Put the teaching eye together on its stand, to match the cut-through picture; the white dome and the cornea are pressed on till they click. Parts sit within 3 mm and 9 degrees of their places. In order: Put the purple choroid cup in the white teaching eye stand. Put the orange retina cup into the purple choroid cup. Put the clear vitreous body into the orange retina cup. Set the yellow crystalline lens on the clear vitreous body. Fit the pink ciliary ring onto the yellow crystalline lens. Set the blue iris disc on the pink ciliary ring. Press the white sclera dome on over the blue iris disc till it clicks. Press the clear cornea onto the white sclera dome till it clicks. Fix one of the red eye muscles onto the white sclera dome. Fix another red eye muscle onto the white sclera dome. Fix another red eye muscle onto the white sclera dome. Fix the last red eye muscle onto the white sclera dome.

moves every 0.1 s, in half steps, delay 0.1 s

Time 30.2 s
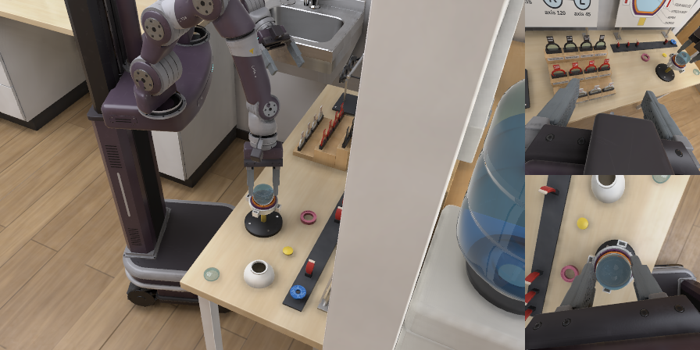C543 R496735488501595469400500498052e470618519 L513706592546554429421489440094e465609634

R499520502
R497512501
hold
R497500501500500500511
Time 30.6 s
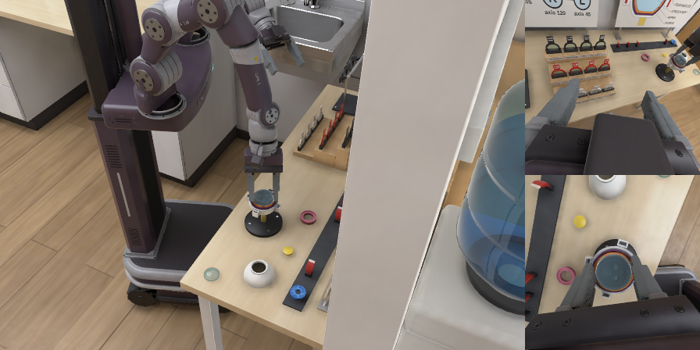C543 R496739488501595469400500498052e472621518 L513706592546554429421489440094e465609634

hold
hold
hold
hold
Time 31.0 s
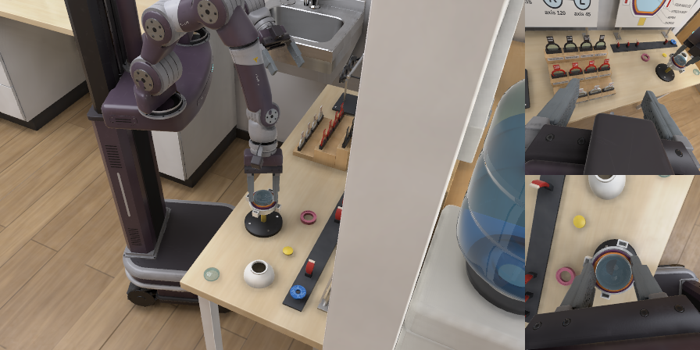C543 R496739488501595470400500498063e472621518 L513706592546554429421489440094e465609634

hold
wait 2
R499490502
R500482500
R503476495
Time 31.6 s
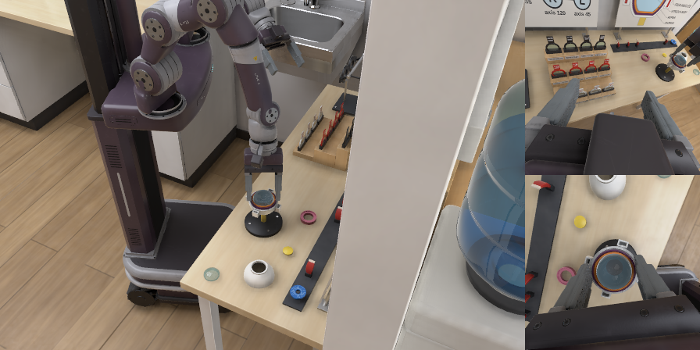C543 R496737488501595469400500498063e471619519 L513706592546554429421489440094e465609634

R510476480500496500485
R530488451500490500500
R549508420500482500500
R560534403497472498500
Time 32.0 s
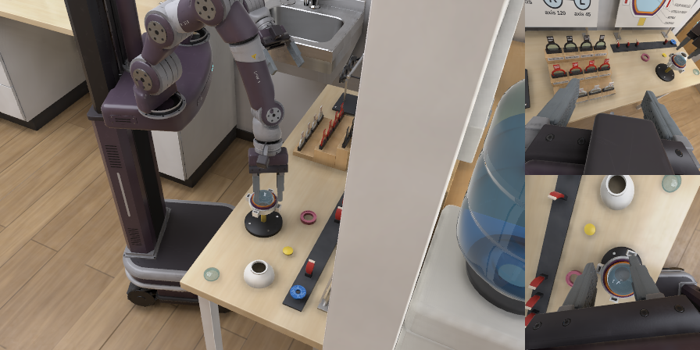C543 R503735479503595470400500491048e473620513 L513706593546554429421489440094e465609634

R560556403495466497500
R544568429494470499500
R526570457494478499500
R513554482497488498500
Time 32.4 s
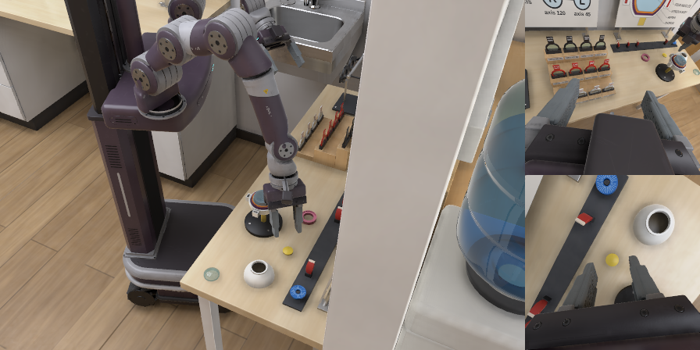C543 R512747464508595469404499472048e479631504 L513706592546554429421489440094e465609634

R505534496
R500514500
hold
hold
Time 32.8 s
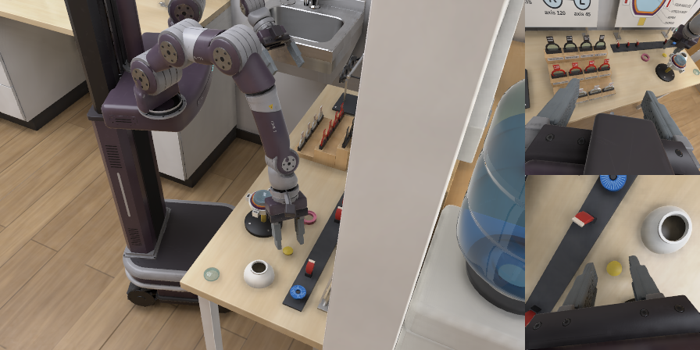C543 R513754463510594468405500469048e481639501 L513706592546554429421489440094e465609634

hold
hold
R499498502
hold
hold
R498498503
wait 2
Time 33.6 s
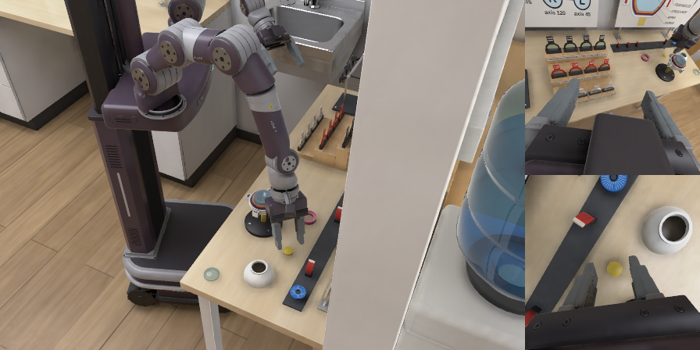C543 R513754463510594468405500469048e481639501 L513706592546554429421489440094e465609634

hold
R500508500498498499500
R500520500
R500530500498500499500
R499530502
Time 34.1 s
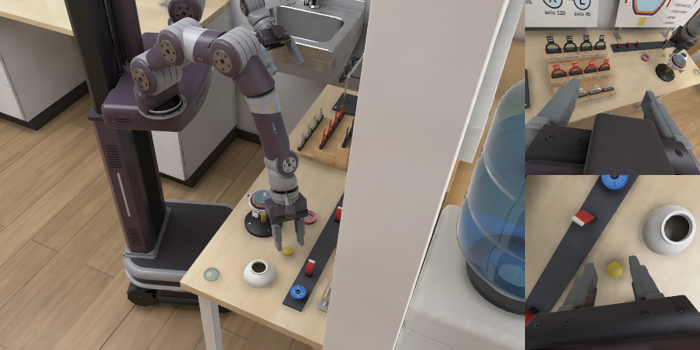C543 R513757463511594468405500469048e481643501 L513706592546554429421489440094e465609634

R499524502
R499516502
R497508501
hold
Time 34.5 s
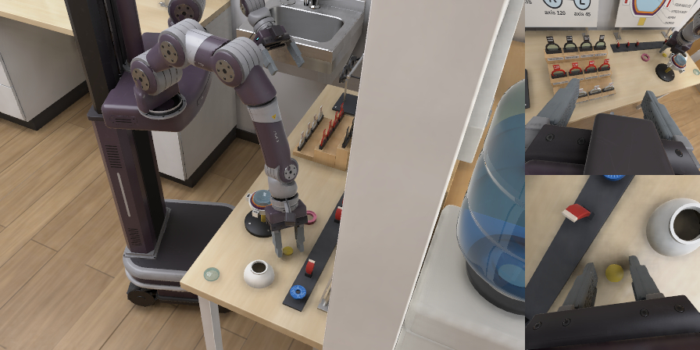C543 R513762463511594467405500469048e482647500 L513706592546554429421489440094e465609634

hold
hold
R499498502500500500476
hold
hold
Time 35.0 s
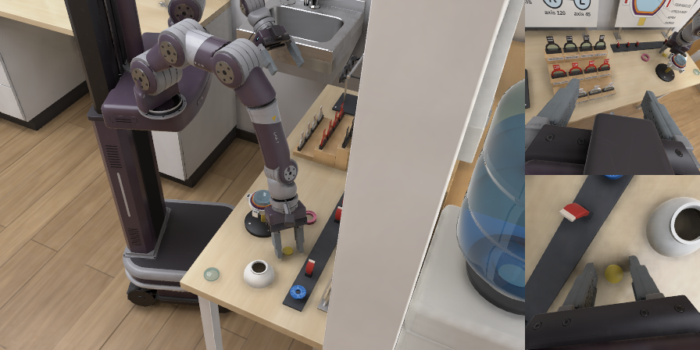C543 R513762463511594467405500469026e482647500 L513706592546554429421489440094e465609634

hold
hold
R499496502498500499496
hold
R499498502500500500500
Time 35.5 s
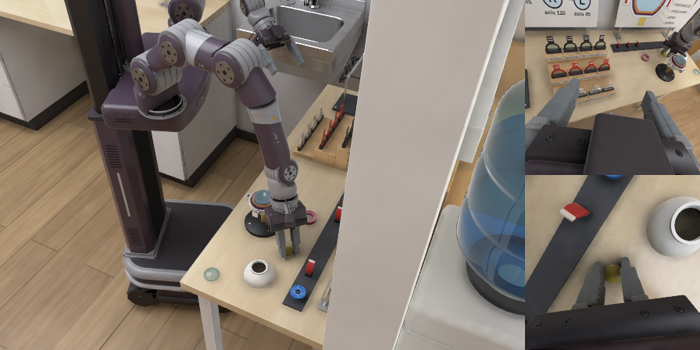C543 R513762463511594467405500469026e482647501 L513706592546554429421489440094e465609634

hold
hold
R499486502
R498474503
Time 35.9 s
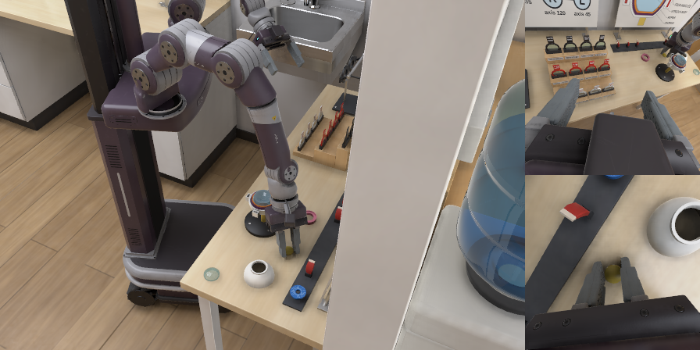C543 R513762463511594467405500469026e482646501 L513706592546554429421489440094e465609634

R496456507
R490440513500498500500
R478418531
R467404553500496500500
